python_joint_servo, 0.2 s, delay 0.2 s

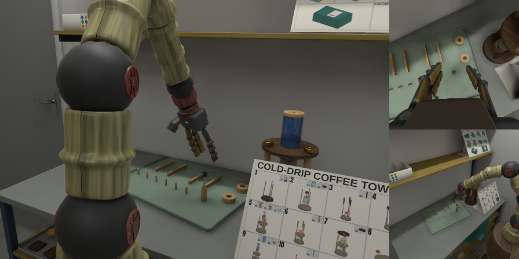R joints 1 8 23 100 -30 32 62, 645 -83 1014, 33 -27 -90, -64 -77 0, 67. Torso joints 183. Base. Camera -361 -225 1397, 94 17 -28, 19 -98 2
arm.servo_j([0.017, 0.134, 0.399, 1.753, -0.527, 0.559, 1.086])
arm.gripper.move(0.067)
torso.move(0.183)
base.move(0.000, 0.000, 0.000)

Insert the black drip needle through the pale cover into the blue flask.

arm.servo_j([0.016, 0.148, 0.428, 1.754, -0.567, 0.521, 1.132])
arm.gripper.move(0.033)
